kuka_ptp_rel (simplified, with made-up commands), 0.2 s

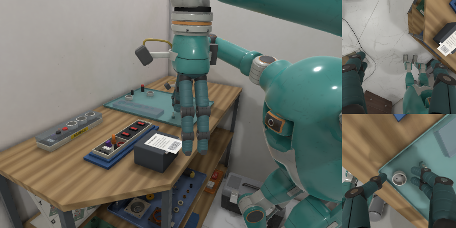R joints 113 92 -76 126 102 -85 130, 427 -267 73, 1 0 -100, 34 -94 0, 47, tips 0 -33 146, 12 31 147, -12 32 147. L joints 155 75 -102 83 -59 103 -51, 522 263 288, 0 0 -100, 0 -100 0, 126, tips 0 75 145, 12 -74 147, -12 -74 147. Torso joints 356. Base. Camera 597 598 462, -13 -90 -42, -99 13 3

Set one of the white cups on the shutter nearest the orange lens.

R: PTP_REL {A1 -0.78, A2 2.30, A3 0.01, A4 2.88, A5 0.10, A6 0.69, A7 8.47}
R: GRIP(46.8)
